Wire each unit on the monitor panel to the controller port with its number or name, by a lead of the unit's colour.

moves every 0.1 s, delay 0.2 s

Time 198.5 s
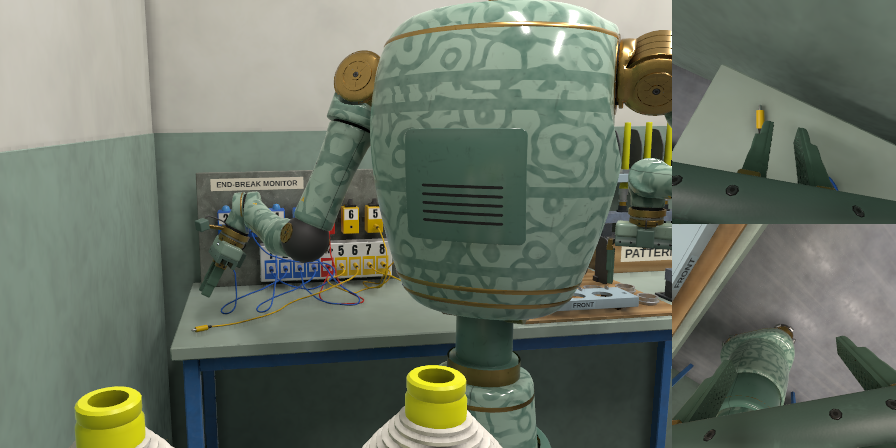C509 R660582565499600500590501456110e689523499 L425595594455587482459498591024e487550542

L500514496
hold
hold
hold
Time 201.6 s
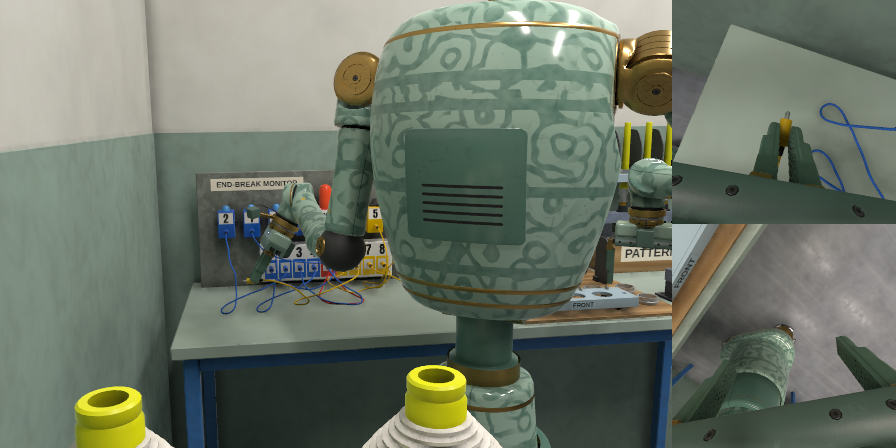C509 R660582565499600500590501456110e689523499 L454586606449586492483499598011e504555544

L544484537500535499500e489498504
L545485539500537499500e484497508
L544485540500537499500e481496514
L544486541500537499500e479495520
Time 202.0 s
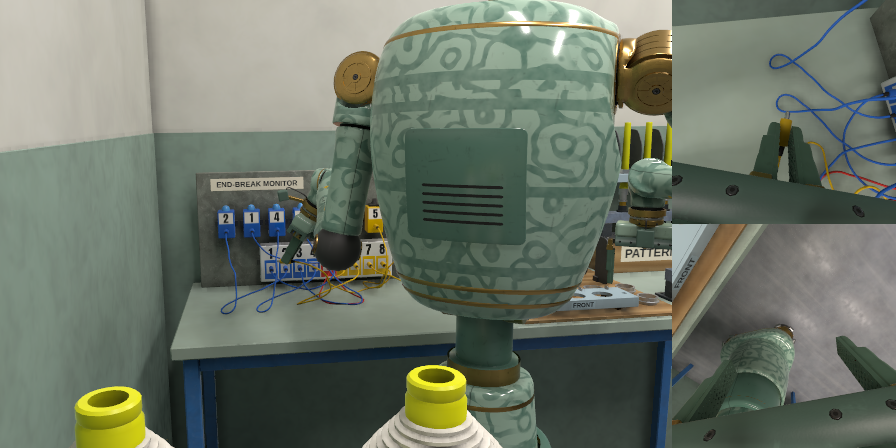C509 R660582565499600500590501456110e689523499 L473578622452586517532500595011e502555544

L544488542500537499500e478493525
L543489543500536499500e479491530
L542490544500535499500e481489535
L540492545500533499500e485487539
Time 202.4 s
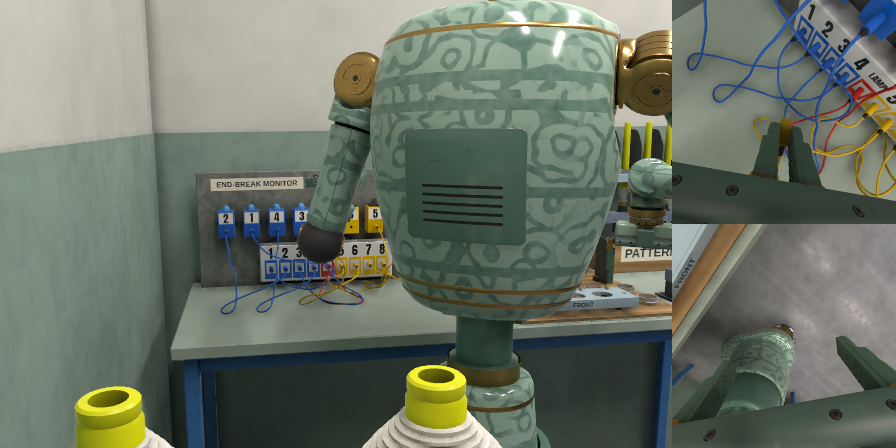C509 R660582565499600500590501456110e689523499 L491572640467586538576500565011e494553552

L538493547500530499500e490485542
L533495549500523499500e498485544
L527497549500515499500
L516499539500508499500
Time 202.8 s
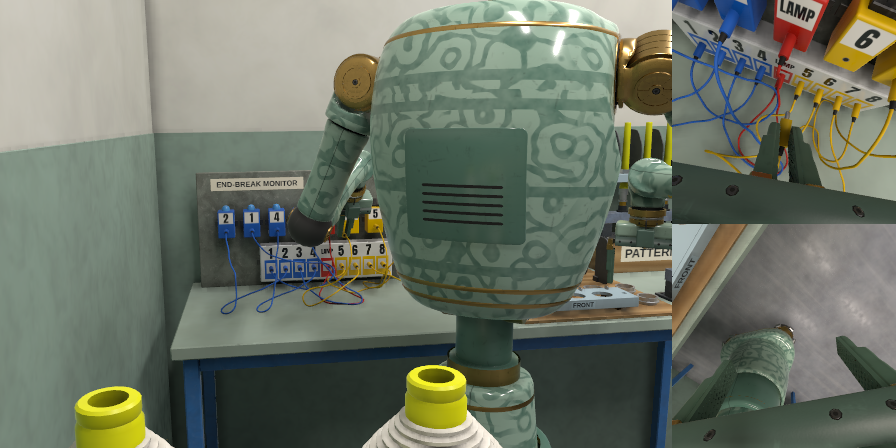C509 R660582565499600500590501456110e689522499 L505569657485587548596500529011e488548568

L507500527
L501500514
hold
hold
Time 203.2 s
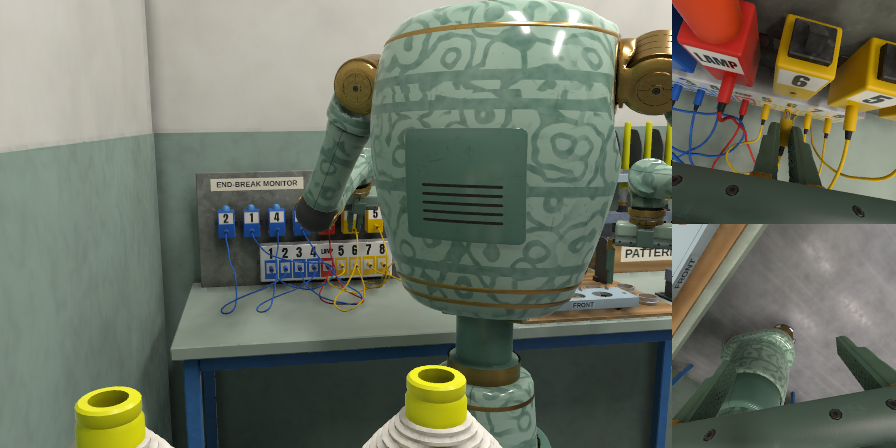C509 R660582565499600500590501456110e689523499 L513569673493587549599500515011e491543582

hold
hold
hold
hold
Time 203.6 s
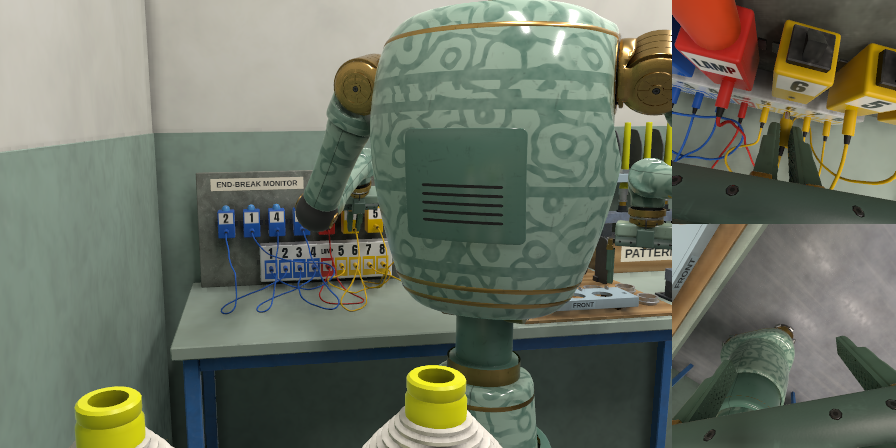C509 R660582565499600500590501456110e689522499 L513569675493587549599500515011e491543583

hold
hold
hold
hold
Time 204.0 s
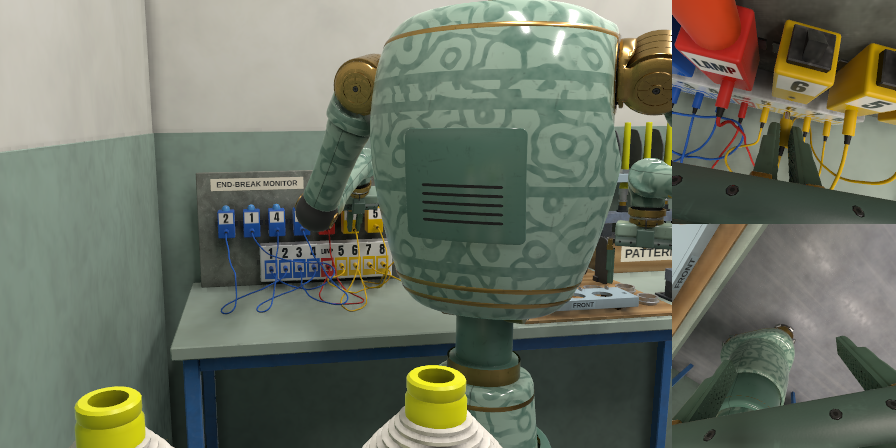C509 R660582565499600500590501456110e689522499 L513569675493587549599500515011e491543583

hold
hold
hold
L500499504
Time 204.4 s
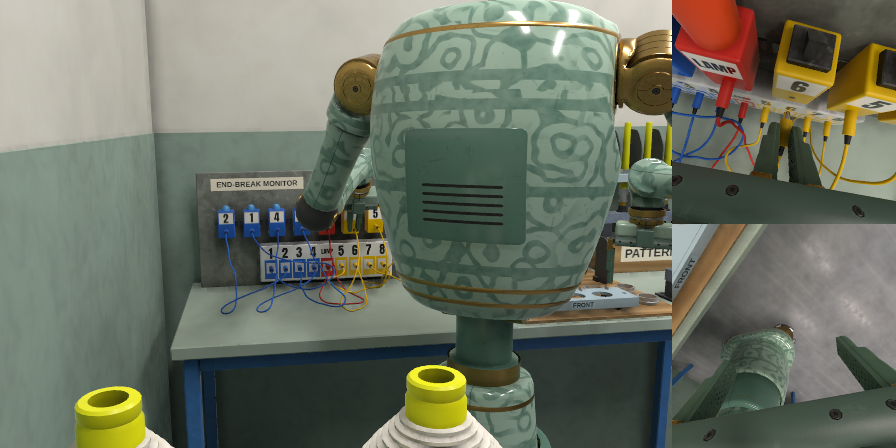C509 R660582565499600500590501456110e689522499 L513569675493587549599500515011e491543583

L500498508501501501500
L500498509
L500499507
L499500506
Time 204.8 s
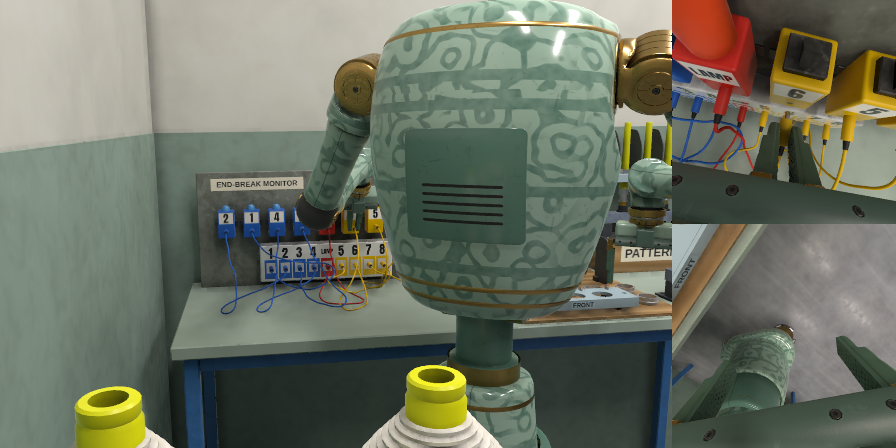C509 R660582565499600500590501456110e689522499 L513568677493586550599500514011e491542585

L499499506
L499499508
L499499510
L499499511
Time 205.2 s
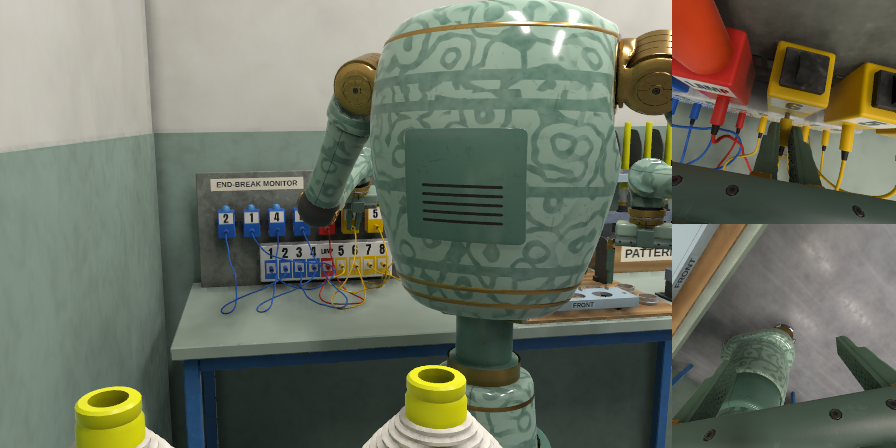C509 R659582565499600500590501456110e689522499 L512568679492587549599501514011e492541587

L499499513
hold
hold
L499499508
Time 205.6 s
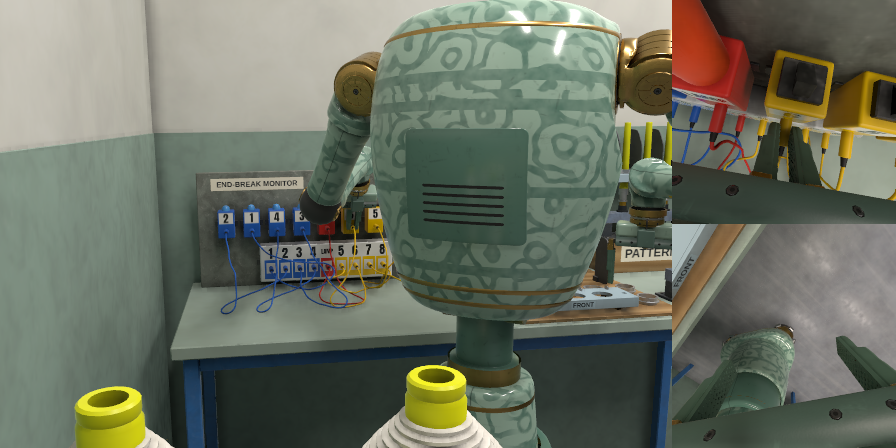C509 R660582564499600500590501456110e689522499 L512568681492587548599501514011e493540589

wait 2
L500499504
L501499500
L501499499
L501499499501500499510
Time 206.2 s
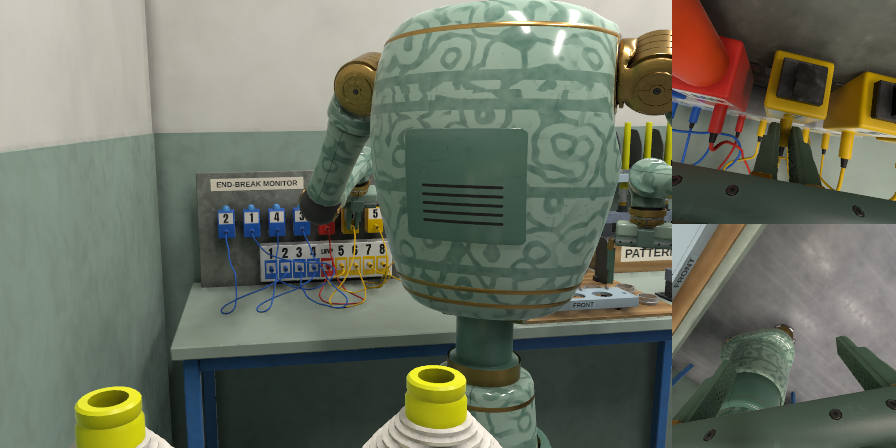C509 R660582565499600500590501456110e689522499 L512568681492587549599501514011e492540589

hold
hold
hold
L500499498
L501493488
